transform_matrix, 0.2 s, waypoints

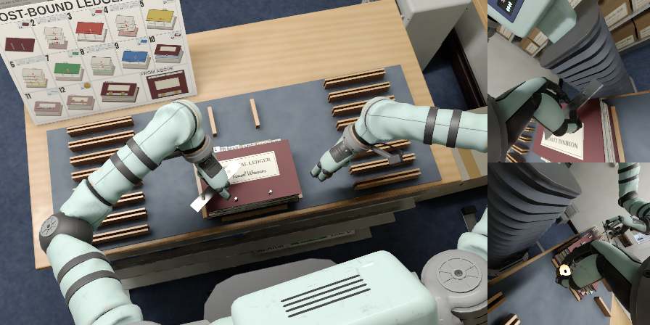R 342 -176 101, 1 0 -100, -25 97 0, 18, tips 13 24 105, 20 54 105, 6 55 106. L 350 81 136, 0 1 -100, 82 58 0, 9, tips 15 -24 90, 15 -54 92, 5 -37 55. Base. Camera 57 90 1132, 32 -8 -95, -21 -98 1
right matrix: -0.968 -0.252 0.007 0.342 -0.252 0.968 0.003 -0.176 -0.007 0.001 -1.000 0.101; gripper: 0.018; thumb: 0.013 0.024 0.105; index: 0.020 0.054 0.105; middle: 0.006 0.055 0.106
left matrix: -0.578 0.816 0.001 0.350 0.816 0.578 0.005 0.081 0.004 0.003 -1.000 0.136; gripper: 0.009; thumb: 0.015 -0.024 0.090; index: 0.015 -0.054 0.092; middle: 0.005 -0.037 0.055
base: 0.000 0.000 0.000

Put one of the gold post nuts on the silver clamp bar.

right matrix: -0.863 -0.505 -0.001 0.342 -0.505 0.863 0.005 -0.172 -0.002 0.005 -1.000 0.114; gripper: 0.003; thumb: 0.013 0.029 0.103; index: 0.019 0.052 0.104; middle: 0.006 0.051 0.104
left matrix: -0.420 0.908 -0.001 0.341 0.908 0.420 -0.004 0.051 -0.003 -0.002 -1.000 0.137; gripper: 0.000; thumb: 0.015 -0.026 0.089; index: 0.016 -0.050 0.090
